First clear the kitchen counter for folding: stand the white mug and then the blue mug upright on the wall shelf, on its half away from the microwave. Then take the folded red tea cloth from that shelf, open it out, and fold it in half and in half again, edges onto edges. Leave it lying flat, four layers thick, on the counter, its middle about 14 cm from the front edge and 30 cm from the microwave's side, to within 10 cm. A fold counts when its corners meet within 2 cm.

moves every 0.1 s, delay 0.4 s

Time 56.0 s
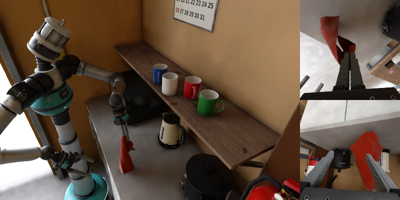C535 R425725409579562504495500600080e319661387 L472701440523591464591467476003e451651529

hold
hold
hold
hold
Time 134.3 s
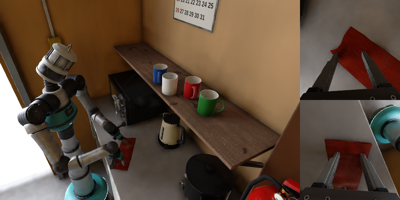C535 R455767449505596526402500519050e388715411 L461764498538588527558500419059e399725536

L503497515500504500500
L504493511500508500500
L504490505499513501500
L504488499498516502503
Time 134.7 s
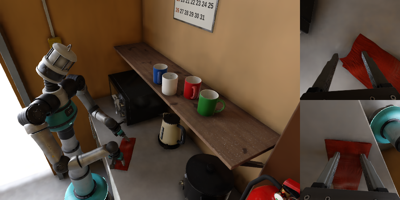C535 R455767449505596526402500519050e388715411 L462764507538588527558500418059e397723542

L503489495498518502500
L503492492498519501500
L502495491499518501500
L501497489499518502500
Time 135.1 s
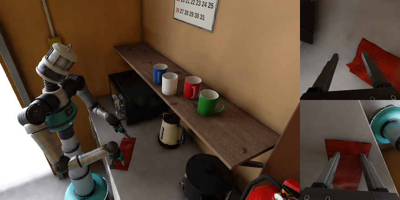C535 R455767449505596526402500519050e388715411 L464760509541589520545499411059e397721548

L501497488498518502500e504494510
L501497489498518502503e504494510
L501497489498518501500e505493510
L501497490498517501500
